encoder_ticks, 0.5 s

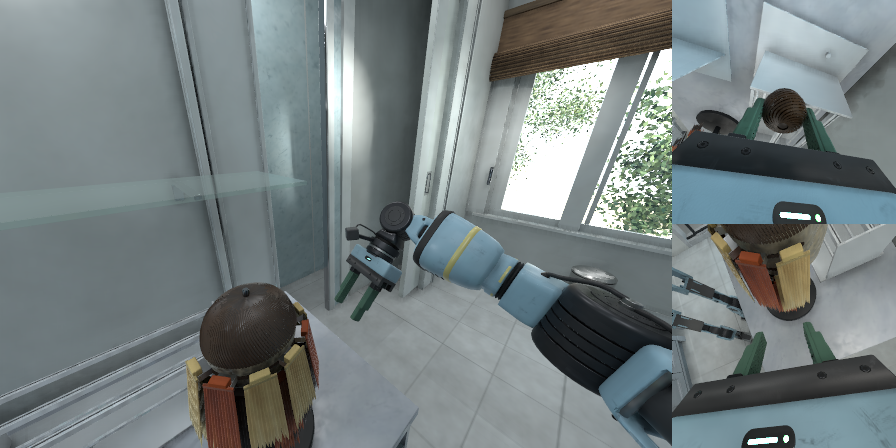R joints 116 19 -74 56 117 -93 -75, 594 -62 277, -27 55 -79, 90 44 0, 53. L joints 113 96 -85 91 106 -77 -52, 419 585 197, 25 -25 -94, 72 69 0, 53. Torso joints 396. Base. Camera 211 -7 601, 94 -7 -34, -7 -100 0
3363,2262,1208,2690,3378,988,1196,53,3338,3135,1076,3089,3258,1170,1456,53,396,0,0,2048

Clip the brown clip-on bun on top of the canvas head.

3371,2294,1191,2735,3379,1001,1224,53,3405,3167,1103,3350,3245,1203,1740,44,396,0,0,2048
